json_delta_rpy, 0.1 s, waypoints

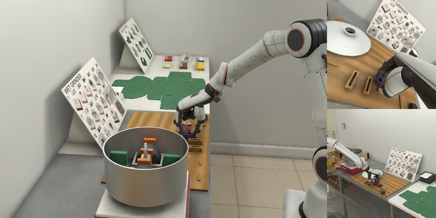R 569 -358 815, 0 0 -100, 100 1 0, 17, tips 21 45 177, 34 85 178, 8 83 177, -14 58 85, -30 58 76. Base. Camera 264 991 1541, 27 -87 -41, -95 -30 1

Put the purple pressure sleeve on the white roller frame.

{"arm": {"position": {"x": 0.3, "y": 21.6, "z": 49.4}, "rotation": {"roll": 0.1, "pitch": -0.1, "yaw": -0.3}, "grip": 0.02, "thumb": {"thumb_x": 1.6, "thumb_y": 6.7, "thumb_z": -1.7}, "index": {"index_x": -0.7, "index_y": -4.3, "index_z": -1.4}, "middle": {"middle_x": 0.8, "middle_y": -0.2, "middle_z": -0.2}, "ring": {"ring_x": -1.0, "ring_y": 1.0, "ring_z": -4.0}, "little": {"little_x": 0.0, "little_y": 1.0, "little_z": -3.0}}, "base": {"forward": -0.1, "left": -0.1, "turn_left": 0.0}}
